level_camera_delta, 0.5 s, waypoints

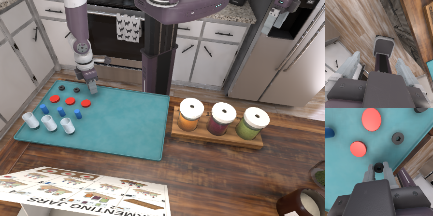R -269 599 601, 0 100 -1, -57 1 82, 25. L 492 340 766, 0 100 0, -77 0 -63, 94. Base. Camera 641, 6 76 64, 100 -8 0

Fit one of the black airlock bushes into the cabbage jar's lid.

R671432450501449500491 L501500500500500500500 B500500500
